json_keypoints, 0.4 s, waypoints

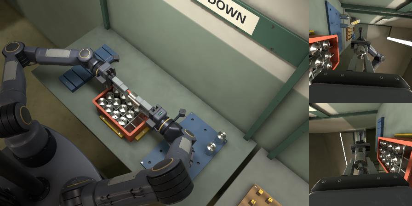R 437 -70 199, 0 100 0, 0 0 -100, 35. L 437 7 198, 0 -100 0, 0 0 100, 21. Base. Camera 79 -458 1138, 37 32 -87, 69 -72 3
{"right": {"points": [437.0, -189.6, 198.7, 437.2, -69.6, 226.2, 437.4, -69.5, 171.4]}, "left": {"points": [436.9, 127.0, 198.3, 436.8, 7.0, 218.5, 436.9, 7.0, 177.9]}, "base": [0.0, 0.0, 0.000]}

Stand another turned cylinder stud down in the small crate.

{"right": {"points": [437.1, -189.8, 198.7, 437.4, -69.8, 209.0, 437.4, -69.7, 189.0]}, "left": {"points": [436.0, 107.8, 198.3, 435.9, -12.2, 218.5, 436.0, -12.2, 177.9]}, "base": [0.0, 0.1, 0.000]}
